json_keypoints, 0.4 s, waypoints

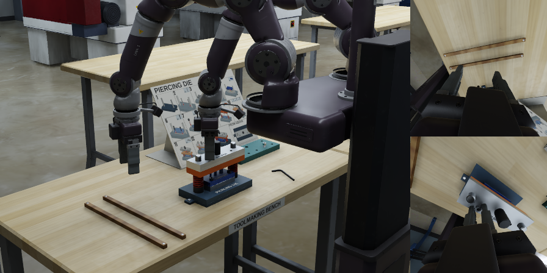R 360 81 141, 0 0 -100, 69 -73 0, 16. L 389 359 184, 1 0 -100, 93 -37 1, 70. Base. Camera -702 1198 736, 66 -68 -33, -72 -69 0
{"right": {"points": [359.5, 81.4, 261.2, 347.1, 94.6, 141.2, 372.2, 68.2, 141.2]}, "left": {"points": [388.3, 358.7, 304.2, 431.0, 341.9, 184.5, 347.6, 375.6, 183.9]}, "base": [0.0, 0.0, 0.000]}

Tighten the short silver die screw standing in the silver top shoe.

{"right": {"points": [364.4, 79.7, 260.9, 346.2, 76.6, 140.9, 382.1, 82.4, 140.8]}, "left": {"points": [388.5, 358.7, 304.1, 431.1, 342.0, 184.4, 347.7, 375.7, 183.8]}, "base": [-0.1, 0.1, 0.000]}
